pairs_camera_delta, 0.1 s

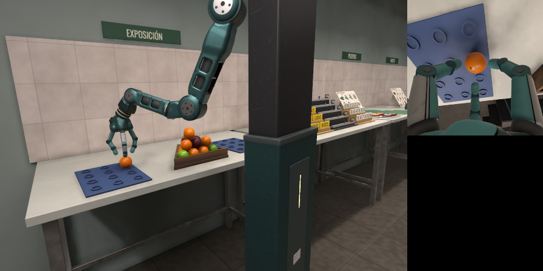R -342 70 975, 4 98 19, 99 -2 -12, 59, tips 0 -38 152, 33 19 153, -33 19 152. Base. Camera 323, -4 -98 -19

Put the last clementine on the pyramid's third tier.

position x=+0 y=+4 z=+1 grip=-1 thumb thumb_x=+0 thumb_y=+0 thumb_z=+0 index index_x=+0 index_y=+0 index_z=+0 middle middle_x=+0 middle_y=+0 middle_z=+0 | base forward=+0 left=+0 turn_left=+0.0
